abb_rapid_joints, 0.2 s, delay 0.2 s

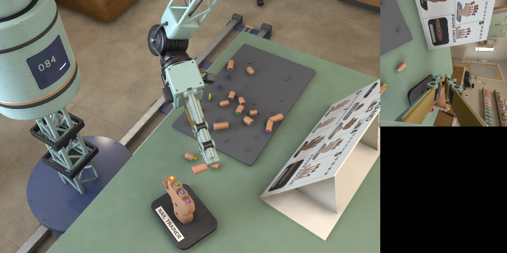R joints -26 74 137 56 -82 -59, 666 6 134, 73 -55 -40, 29 -28 92, 7. Torso joints 329. Base. Camera 972 -484 968, -37 51 -78, 84 55 -5
MoveAbsJ [-26.3,73.7,137.1,55.8,-82.3,-59.3], vmax, fine, tool0;
g_MoveTo 6.6;
Set_torso [328.9];
Set_base [0.0,0.0,0.0];

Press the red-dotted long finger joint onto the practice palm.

MoveAbsJ [-30.7,76.9,132.5,72.5,-85.9,-48.3], vmax, fine, tool0;
g_MoveTo 0.0;
